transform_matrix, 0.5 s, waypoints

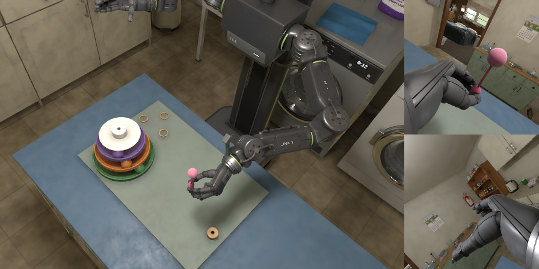R 579 -188 471, 92 40 0, 39 -90 21, 81, tips 13 -10 103, 18 89 104, 3 90 105, -11 90 102, -24 88 86. L 716 272 204, 63 -66 -42, -72 -69 -1, 12, tips 13 -26 104, 20 -50 106, 5 -52 105, -8 -35 47, -18 -34 43. Base. Camera 1065 539 1076, -47 -34 -81, -68 73 8
right matrix: -0.087 0.390 0.917 0.579 0.190 -0.897 0.400 -0.188 0.978 0.209 0.004 0.471; gripper: 0.081; thumb: 0.013 -0.010 0.103; index: 0.018 0.089 0.104; middle: 0.003 0.090 0.105; ring: -0.011 0.090 0.102; little: -0.024 0.088 0.086
left matrix: 0.286 -0.724 0.628 0.716 -0.307 -0.690 -0.655 0.272 0.908 -0.006 -0.420 0.204; gripper: 0.012; thumb: 0.013 -0.026 0.104; index: 0.020 -0.050 0.106; middle: 0.005 -0.052 0.105; ring: -0.008 -0.035 0.047; little: -0.018 -0.034 0.043
base: 0.000 0.000 0.000

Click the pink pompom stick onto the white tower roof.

right matrix: -0.088 0.391 0.916 0.578 0.190 -0.897 0.400 -0.189 0.978 0.209 0.005 0.470
left matrix: 0.233 -0.839 0.492 0.718 -0.356 -0.544 -0.760 0.141 0.905 0.002 -0.425 0.226; gripper: 0.000; thumb: 0.014 -0.040 0.100; index: 0.019 -0.044 0.103; middle: 0.004 -0.045 0.102; ring: -0.009 -0.035 0.047; little: -0.018 -0.035 0.043
base: 0.001 -0.001 0.000
